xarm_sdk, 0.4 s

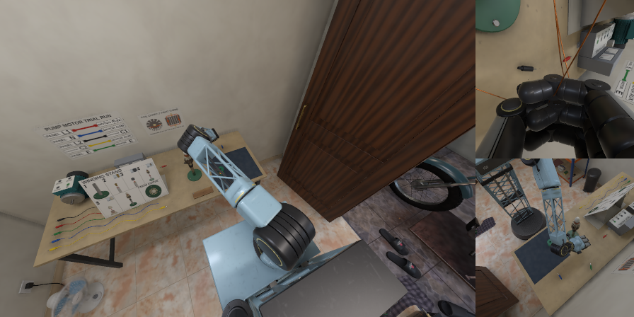R 925 191 121, 23 75 -62, 10 61 78, 0, tips 0 9 158, 30 -25 123, 0 -18 120, -30 -25 119. Base. Camera 9 171 1091, 57 -26 -78, -42 -91 0
arm.set_servo_cartesian([925.2, 191.2, 120.7, 128.2, 3.6, 166.1])
arm.set_gripper_position(0)
arm.move_thumb(0.0, 9.0, 157.9)
arm.move_index(30.3, -25.0, 123.4)
arm.move_middle(0.0, -18.3, 120.0)
arm.move_ring(-30.3, -25.1, 119.1)
base.move(0.0, 0.0, 0.0)

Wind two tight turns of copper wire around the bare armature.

arm.set_servo_cartesian([941.2, 231.1, 159.5, 134.2, 23.6, 181.2])
arm.move_thumb(0.0, 17.6, 151.5)
arm.move_index(30.3, -25.3, 123.0)
arm.move_middle(0.0, -23.3, 119.4)
arm.move_ring(-30.3, -25.0, 119.1)
base.move(-0.1, 0.0, 0.0)
